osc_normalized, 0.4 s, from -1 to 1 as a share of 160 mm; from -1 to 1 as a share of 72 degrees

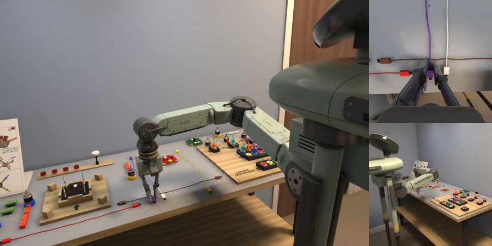R 593 342 24, 0 0 -100, -5 -100 0, 13. Base. Camera -175 512 539, 88 -35 -31, -39 -92 -5

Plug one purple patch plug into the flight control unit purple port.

[0.001, -0.069, 0.437, 0.022, -0.020, 0.000, 0.83, 0.000, 0.000, 0.000]
